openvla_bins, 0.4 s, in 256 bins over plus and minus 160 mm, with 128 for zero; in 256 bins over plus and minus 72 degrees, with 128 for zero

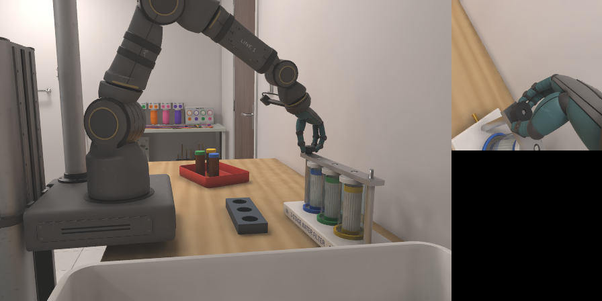R 218 -7 955, 0 99 16, 88 -8 47, 26, tips 10 17 104, 20 56 105, 5 56 105. Base. Camera 328, 0 -99 -16

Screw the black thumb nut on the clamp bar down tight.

128 127 128 128 152 132 36 129 128 128 128 128 128 128 128 128 128 128 128
